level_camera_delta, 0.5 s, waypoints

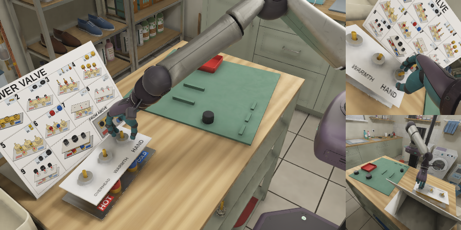R -151 631 667, 0 100 0, -94 0 35, 44, tips 15 17 124, 24 75 126, 6 75 125, -10 42 57, -22 41 51. Base. Camera 1577, 0 64 77, 100 0 0

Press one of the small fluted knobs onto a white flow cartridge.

R665499588500500500507t500497500i499504500m501504500r500498508l501498508 B500500500
